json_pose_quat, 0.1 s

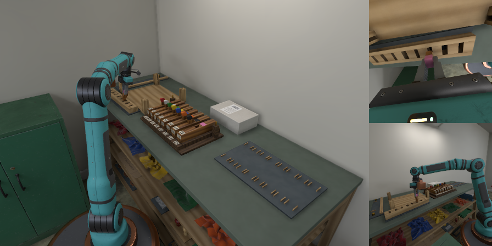R 425 622 971, -14 12 -98, 12 -98 -14, 15. Base. Camera -12 -847 1610, 45 73 -51, 85 -53 -1
{"arm": {"position": [0.425, 0.622, 0.971], "rotation": [0.066, -0.994, -0.065, 0.065], "gripper": 0.015}, "base": [0.000, 0.000, 0.000]}

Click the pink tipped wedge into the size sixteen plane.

{"arm": {"position": [0.426, 0.623, 0.968], "rotation": [0.066, -0.994, -0.064, 0.064], "gripper": 0.000}}
